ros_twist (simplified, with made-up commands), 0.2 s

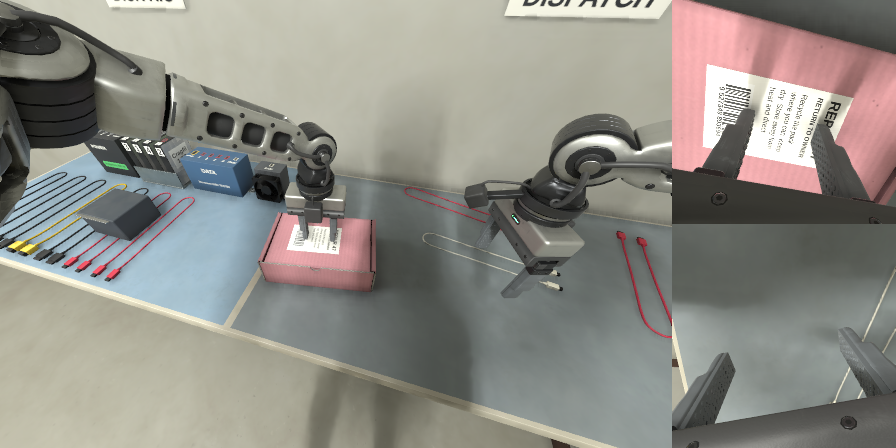R 359 -271 150, 0 0 -100, 100 0 0, 90. L 484 37 91, 0 0 -100, -11 -99 0, 50. Base. Head 0 45. Camera 122 0 483, 71 0 -71, 0 -100 0

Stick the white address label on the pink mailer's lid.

right_twist: {linear: {x: 0.000, y: 0.000, z: 0.000}, angular: {x: 0.00, y: 0.00, z: 0.00}}
right_gripper: {position: 0.090}
left_twist: {linear: {x: 0.004, y: 0.058, z: 0.017}, angular: {x: 0.00, y: 0.00, z: 0.00}}
left_gripper: {position: 0.050}
cmd_vel: {linear: {x: 0.000, y: 0.000}, angular: {z: 0.00}}
head: {pan: 0.00, tilt: 0.00}
